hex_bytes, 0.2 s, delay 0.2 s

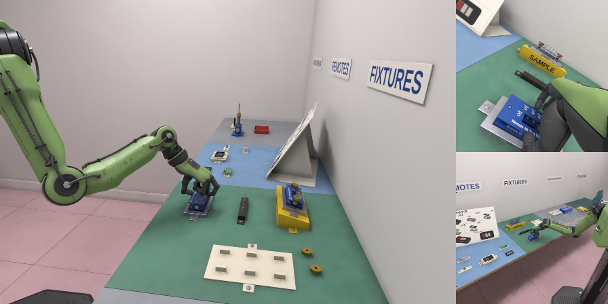R -73 441 870, 1 100 8, 99 0 -14, 28, tips 16 18 107, 17 77 108, 7 45 63, -10 43 56. Base. Camera 475, 1 31 95, 100 -4 0

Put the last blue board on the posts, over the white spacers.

7FF7FD7D181A7C3801DE6800800800800800800800800800800800800800800800
